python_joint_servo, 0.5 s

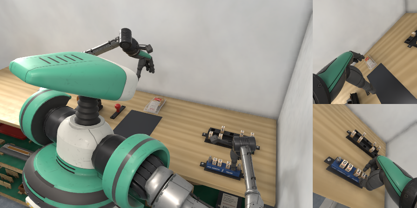R joints 29 73 -18 116 66 -60 16, 519 -315 54, 2 0 -100, 96 28 2, 16, tips 15 25 124, 16 68 125, 7 44 65, -10 42 57, -22 41 52. L joints 110 49 -66 109 71 -100 58, 529 167 303, 1 1 -100, -100 -7 -1, 96, tips 15 12 123, 21 -106 124, 4 -106 125, -13 -107 122, -28 -104 102. Torso joints 185. Base. Camera -299 -538 807, 68 52 -52, 62 -79 2
right.servo_j([0.500, 1.275, -0.312, 2.020, 1.145, -1.046, 0.271])
right.gripper.move(0.016)
right.move_thumb(0.015, 0.025, 0.124)
right.move_index(0.016, 0.068, 0.125)
right.move_middle(0.007, 0.044, 0.065)
right.move_ring(-0.010, 0.042, 0.057)
right.move_little(-0.022, 0.041, 0.052)
left.servo_j([1.928, 0.859, -1.150, 1.906, 1.246, -1.737, 1.007])
left.gripper.move(0.096)
left.move_thumb(0.015, 0.012, 0.123)
left.move_index(0.021, -0.106, 0.124)
left.move_middle(0.004, -0.106, 0.125)
left.move_ring(-0.013, -0.107, 0.122)
left.move_little(-0.028, -0.104, 0.102)
torso.move(0.185)
base.move(0.000, 0.000, 0.000)

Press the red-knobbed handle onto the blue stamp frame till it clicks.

right.servo_j([0.803, 1.166, -0.338, 1.930, 1.200, -1.309, 0.202])
right.gripper.move(0.020)
right.move_thumb(0.015, 0.023, 0.124)
right.move_index(0.016, 0.072, 0.125)
right.move_middle(0.006, 0.044, 0.074)
right.move_ring(-0.010, 0.041, 0.064)
right.move_little(-0.022, 0.040, 0.058)
left.servo_j([1.728, 1.176, -1.158, 2.037, 1.151, -1.546, 0.965])
